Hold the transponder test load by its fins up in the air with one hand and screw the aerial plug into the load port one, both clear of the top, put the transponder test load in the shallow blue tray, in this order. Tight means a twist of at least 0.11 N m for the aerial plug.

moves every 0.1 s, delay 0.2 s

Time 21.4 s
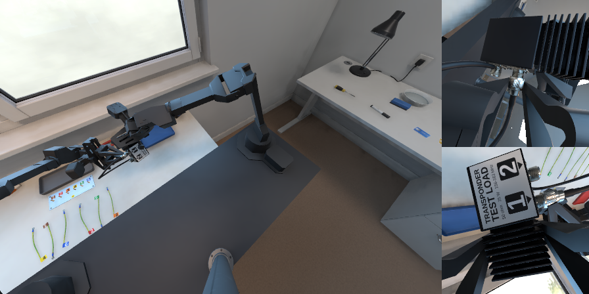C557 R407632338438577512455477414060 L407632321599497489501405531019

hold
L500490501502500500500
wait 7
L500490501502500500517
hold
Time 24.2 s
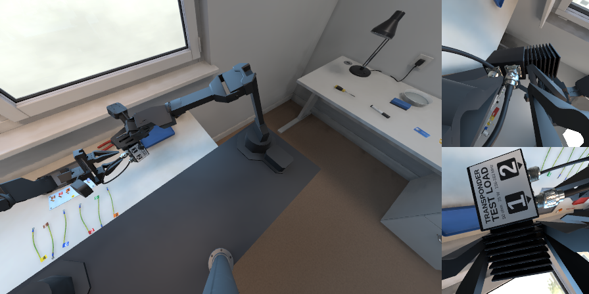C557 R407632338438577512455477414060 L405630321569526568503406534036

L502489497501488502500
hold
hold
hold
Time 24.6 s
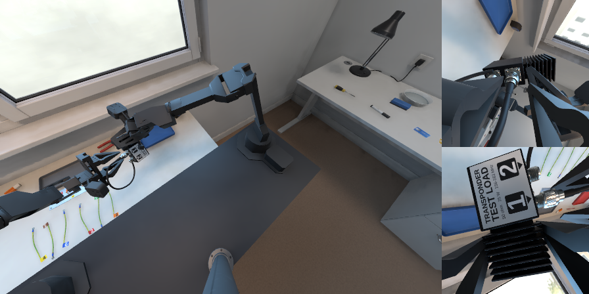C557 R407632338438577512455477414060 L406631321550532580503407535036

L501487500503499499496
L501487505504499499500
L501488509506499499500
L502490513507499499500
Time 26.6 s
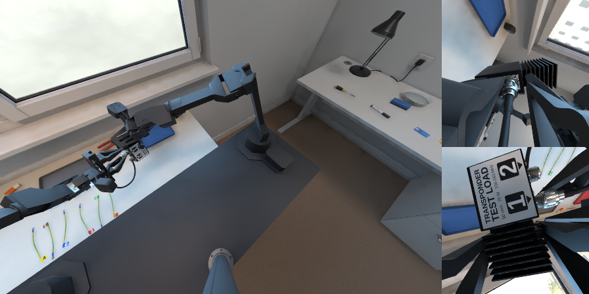C557 R407632339438577513454477414060 L407632326549525583499404529032

L503496502502502500500
L503497502502502501500
L503497502502502501500
L502496502
hold
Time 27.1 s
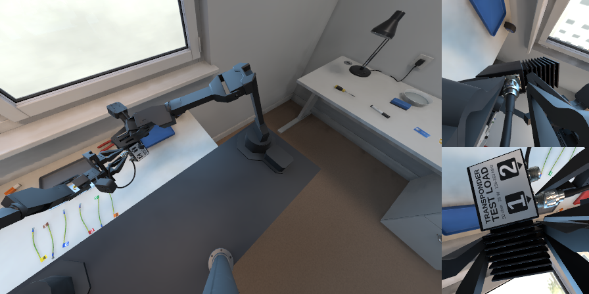C557 R407632339438577513455477414060 L407633326550525583501404529032

hold
L501495503507504509468
L501495503514508520500
L501494503524513535500
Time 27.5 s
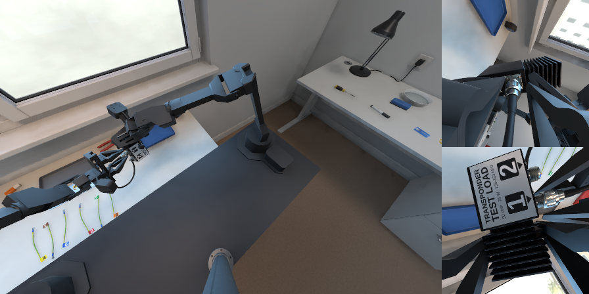C557 R407632339438577513455478414060 L408633326551525582502404529032

L502492503532517547500
L502492503537520554500
L502492503539521557500
L502492503540522558500
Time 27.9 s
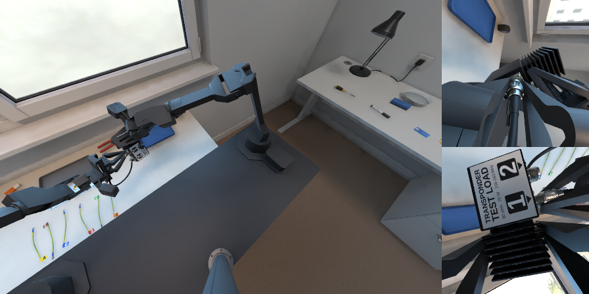C557 R407632339438577513455478414060 L408634326552527581543410502019

L502493503540522559500
L502493504540521559500
L502493504540521559500
L502492504539521559500
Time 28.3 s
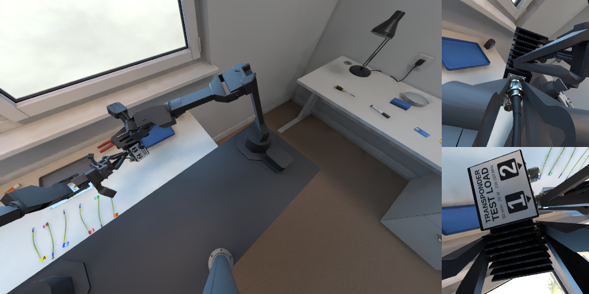C557 R407632339438577513455478414060 L408634326554528580583463457019

L502492503539522559500
L502491502539522559500
L502491501540522560500
L502490501540522560500
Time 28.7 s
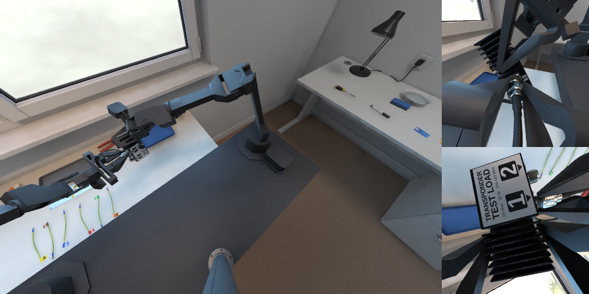C557 R407632339438578513454478414060 L407634326553531579568540439019

L502490501538520557500
L502490501528514540500
L502489501517508522500
hold
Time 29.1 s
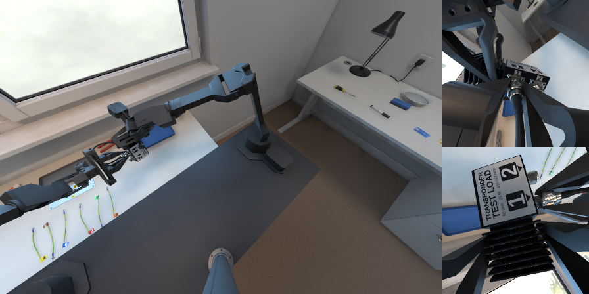C557 R407632339438578513454477414060 L407635326551533579509590457019

hold
hold
L503489501502500499512
L503489501500499496500
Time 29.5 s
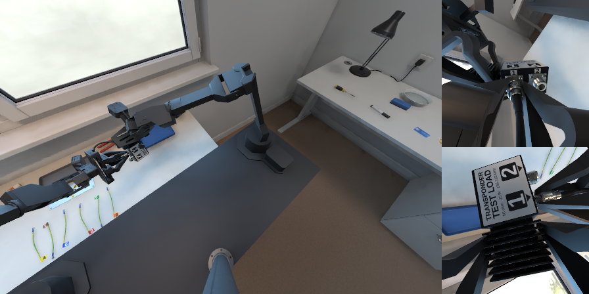C557 R407632340438578513453477414060 L407635326551533580496593464019

L503489500491494481500
L503489500480488465500
L503489500473484452500
L503488501470482447500
L501488501469481445500
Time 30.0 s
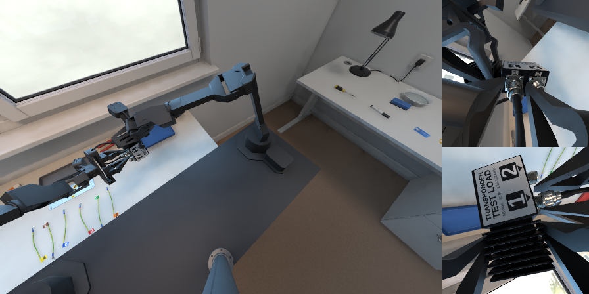C557 R407632340438578513454477414060 L407635326551533579521584451031

L500490502468481445500
L500491502468481444500
L500492502467481444500
L500494501467481444500
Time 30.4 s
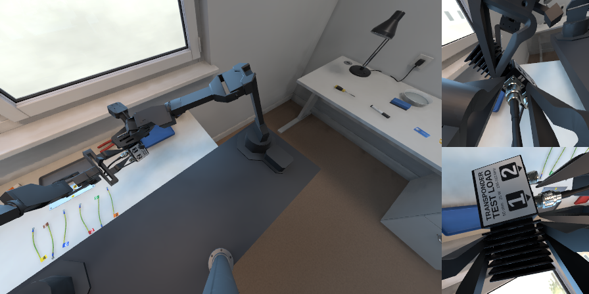C557 R407632339438578513454477414060 L408633326553531579572532439031

L499496501466481444500
L499497500466481444500
L499498500466481444500
L499498500465481444500
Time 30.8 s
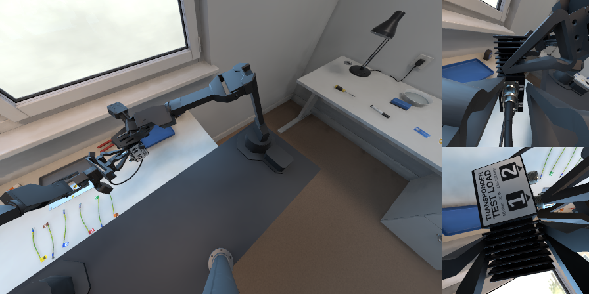C557 R407632339438578513454478414060 L408632326554527580582460458031

L501498500466481444500
L502498499466482444500
L502496500468482446500
L502494500477487460500
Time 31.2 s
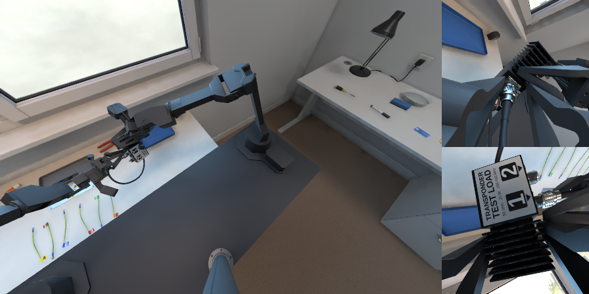C557 R407632339438578512454477414060 L407633327552526581544410500032

hold
hold
hold
L501493501501499499469
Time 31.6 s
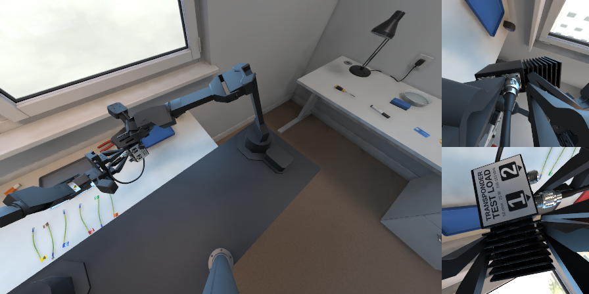C557 R407632339438578513454477414060 L408633326552526582504404527031

L501494501506502507500
L501492501514505519500
L501490502524510534500
L501490502532514547500
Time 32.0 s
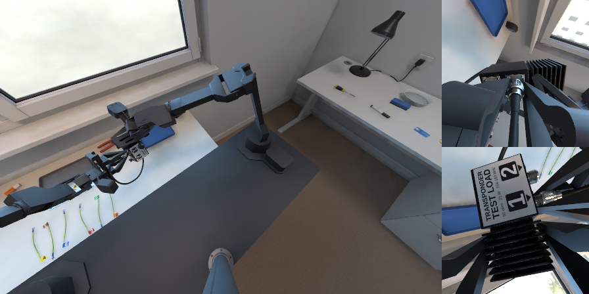C557 R407632339438577513454477414060 L408634326551527582508404527019

L501490502537516555500
L501490502538517558500
L501489502539517559500
L501489501539517558500
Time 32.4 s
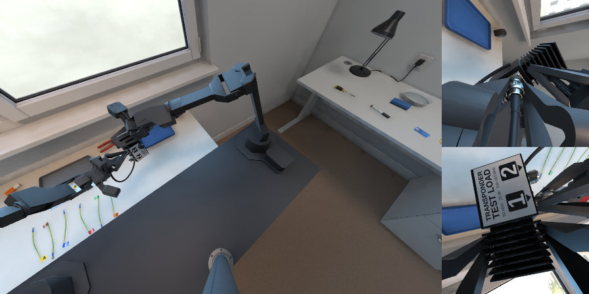C557 R407632339438577513454477414060 L408634326550527582559420491019

L501489501539517559500
L502488501539517559500
L502488501539518559500
L502488500539518559500
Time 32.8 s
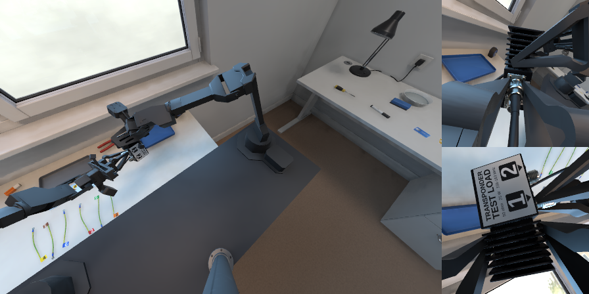C557 R407632339438577513454477414060 L407635327548527583588485454019

L502488500540518559500
R498482496499499504500 L503488500540518559500
L503488501540518559500
L503489501538517555500
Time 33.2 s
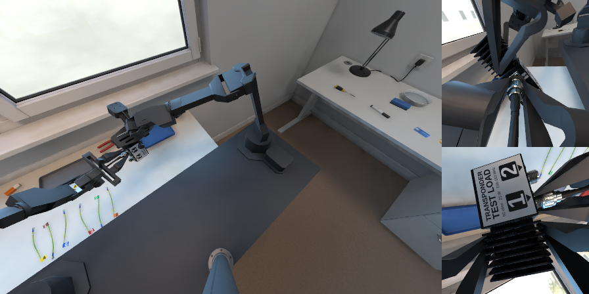C557 R407632339438577513454477414060 L407634326548526584559561447019

L503489501528513539500
L503489501517507521500
hold
hold
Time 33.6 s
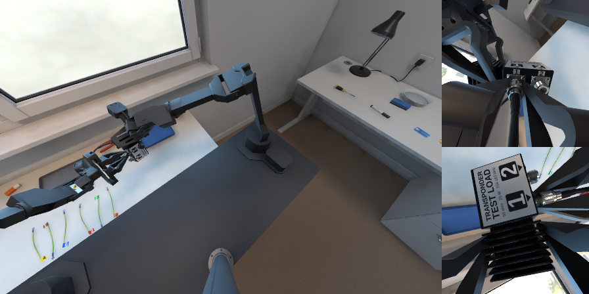C557 R407632339438577513454477414060 L407634327548524584505595470019

L503490500503501499512
L502490499
L500491497500499495500
L500492497491495480500
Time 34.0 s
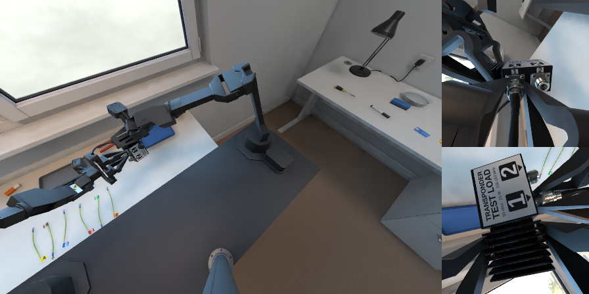C557 R407632339438577513454477414060 L407634327548524584501596473031

L500491497481490463500
L500489499473486450500
L500489499470484445500
L500488499469484444500
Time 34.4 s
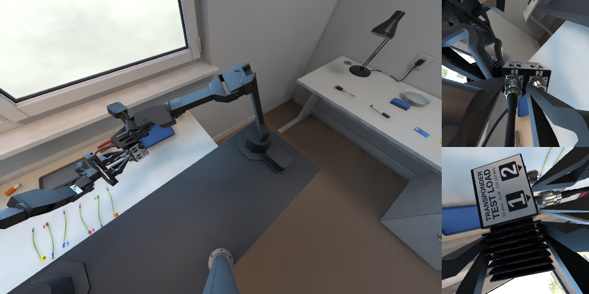C557 R407632339438577513454477414060 L407635326549524584526588460031

L500487499469484443500
L500487500469484443500
L500486500469484443500
L499486500469484444500
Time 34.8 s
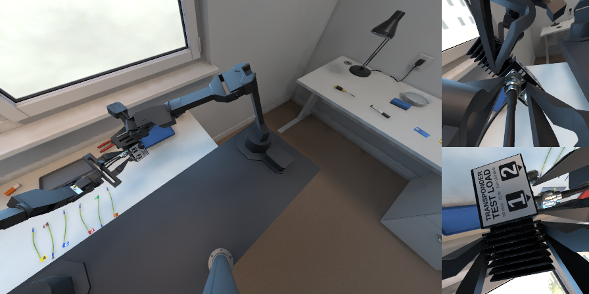C557 R407632339438577513454477414060 L407635325549526584577534445031

L499485501469483444500
L499484502469483444500
L499484502470483444500
L500483503470484443500
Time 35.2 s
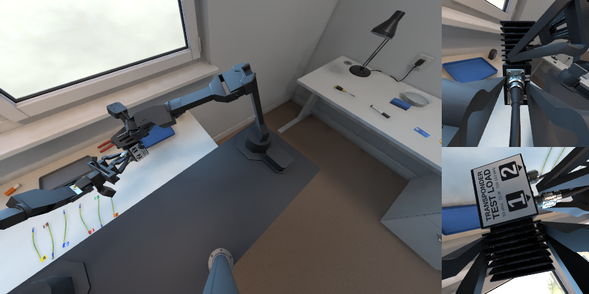C557 R407632339438577513455478414060 L407636325549528583584460463031

L500482503470484443500
L500482503470484443500
L499482504472484446500
L497483504481488461500
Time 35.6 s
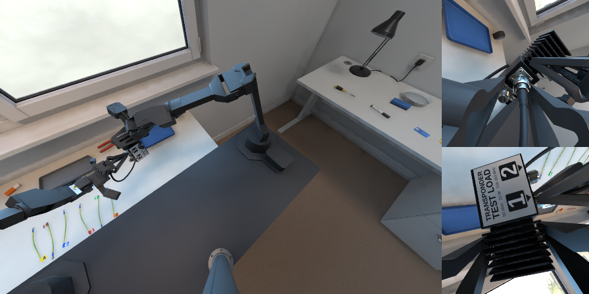C557 R407632339438577513455478414060 L408636325551528581544410504031

hold
L498485504499497491500
hold
hold
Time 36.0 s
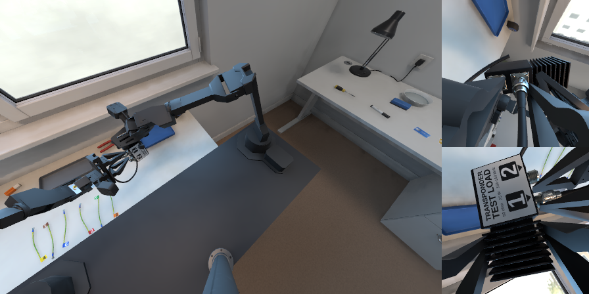C557 R407632339438577512455478414060 L408636325552527581503405530031

L499484504507501505469
L499483504513504514500
R497480499 L499486503522509530500
L499486503531513544500
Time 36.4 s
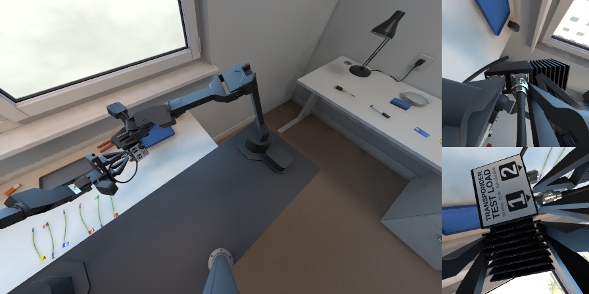C557 R407632339438578512455478414060 L408635325552526582505404528019

L499485503538516554500
L499484503541518558500
L499484503542518558500
L500484503542519558500
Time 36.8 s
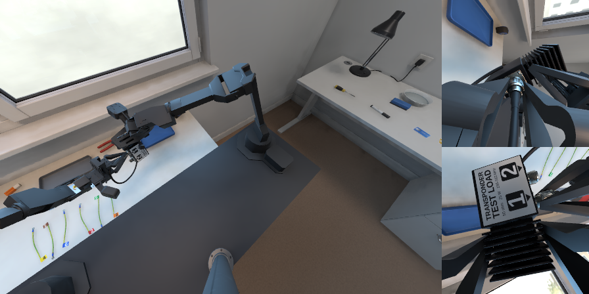C557 R407632339438578512455478414060 L408635325551527581553416495019

L500484503542519558500
L501484503542519558500
L502484503542519558500
L502484503542519558500
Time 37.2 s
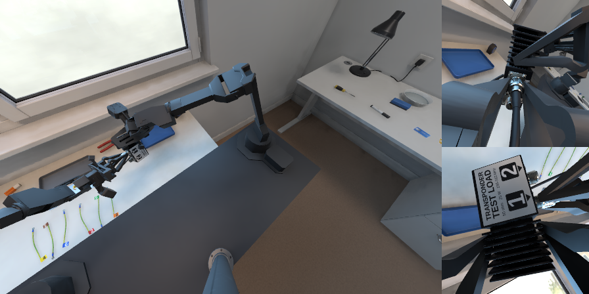C557 R407632339438578512454477414060 L407635325551527582586478454019

L503484503542519558500
L503484503542520558500
L503484502542520559500
L503484502539519556500
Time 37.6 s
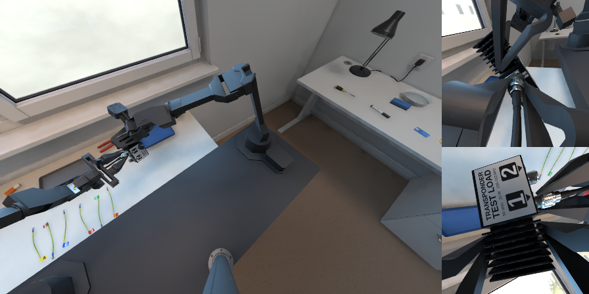C557 R407632339438578512454477414060 L406635325551527582562554444019

L503485502530514540500
L503485502518508522500
hold
hold
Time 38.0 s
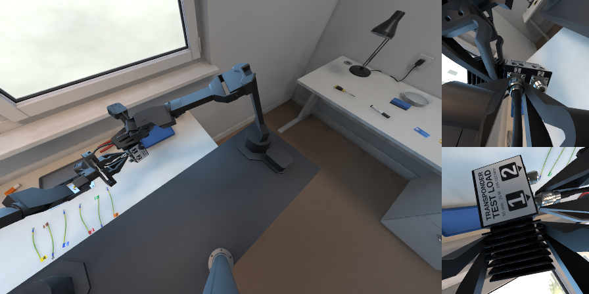C557 R407632338438578512454477414060 L406635325551527582509593464019

L503486502504501500512
L503486502502500496500
L502485502493496482500
L502485502483491466500
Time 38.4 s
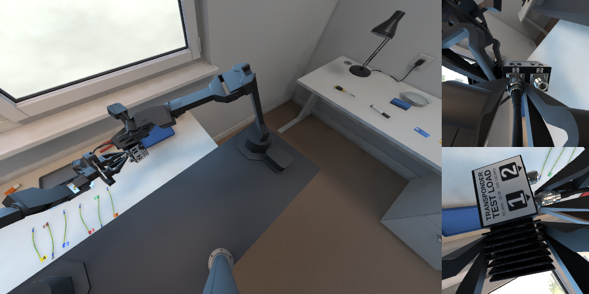C557 R407632338438578512454477414060 L407635325551527582506594466031

L501486502475487454500
L501486503472485450500
L501486503471484448500
L501486503471484448500
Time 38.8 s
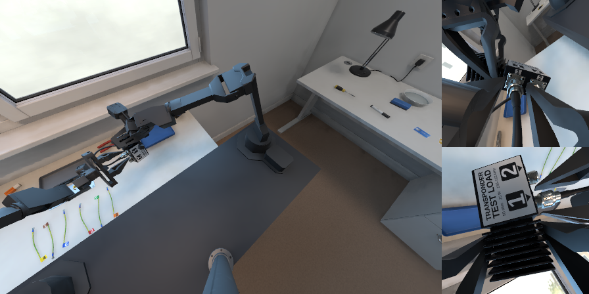C557 R407632339438578512454477414060 L407635325552527581542575449031

L501486503471484447500
L501486502471484447500
L502486502470484447500
L502487502470484447500
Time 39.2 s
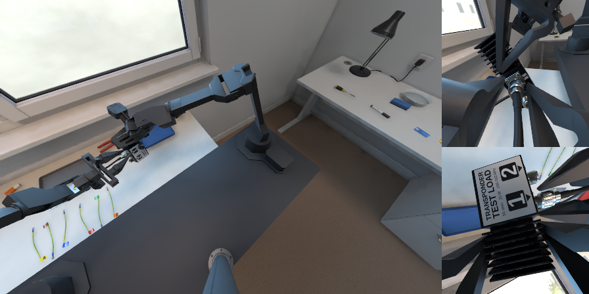C557 R407632339438578512454477414060 L407634325551526582581516444031

L502487502470484447500
L502487502470484447500
L502487502470484447500
L502488502470484448500
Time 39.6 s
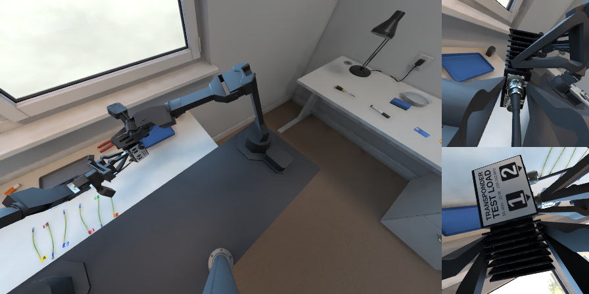C557 R407632339438578512454477414060 L407634325551526582579448467031

L502487502470484448500
L501487502471485450500
L501486503480489463500
hold
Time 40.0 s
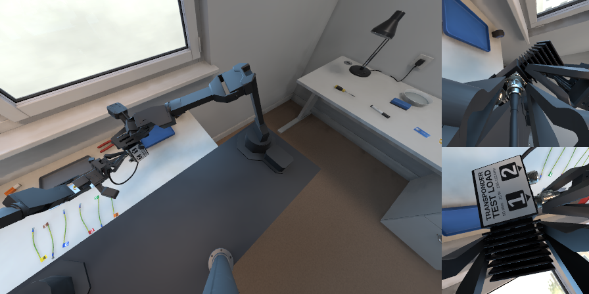C557 R407632339438578512454477414060 L407635325551527582537407507031

L501485503
hold
hold
L501486503509502508469
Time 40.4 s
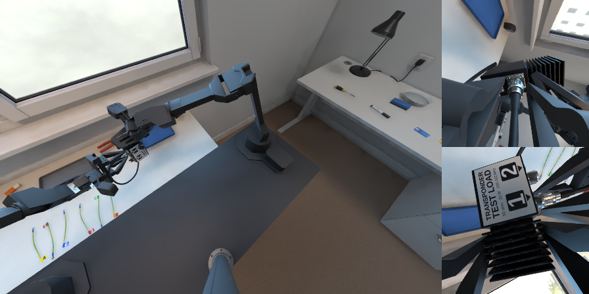C557 R407632339438578512454477414060 L407635325551527581513404524031

L501486503516506519500
L501486503526511535500
L501486503534515547500
L501486503539517554500
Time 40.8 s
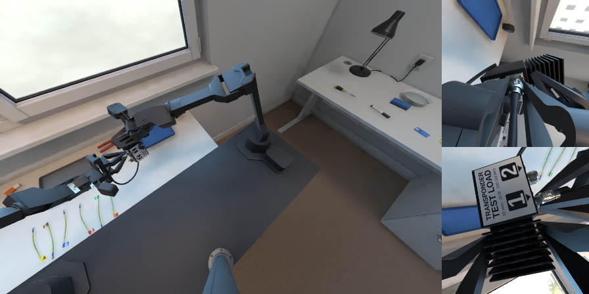C557 R407632339438578512455478414060 L407635325551527581526405515019

L501486503541518557500
L501486503541518557500
L502486502541519558500
L502486502541519558500
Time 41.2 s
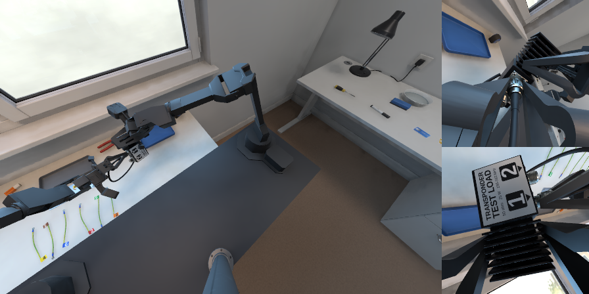C557 R407632339438578512454477414060 L407635325551527582575440473019

L502486502539518555500
L502486502529513539500
L502486502518508521500
hold
